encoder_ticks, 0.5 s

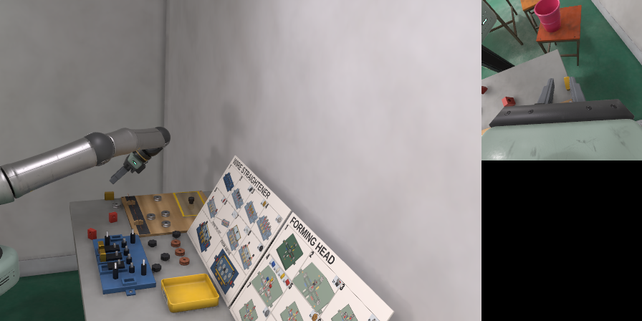R joints 36 75 53 44 -13 102 -111, 637 -95 76, -35 62 -70, 92 38 -12, 30. Torso joints 520. Base. Camera -945 -993 807, 91 25 -33, 29 -96 7
2458,2901,2650,2548,1897,3206,783,30,520,0,0,2048

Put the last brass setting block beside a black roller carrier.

2450,2929,2661,2534,1871,3187,673,30,520,0,0,2048
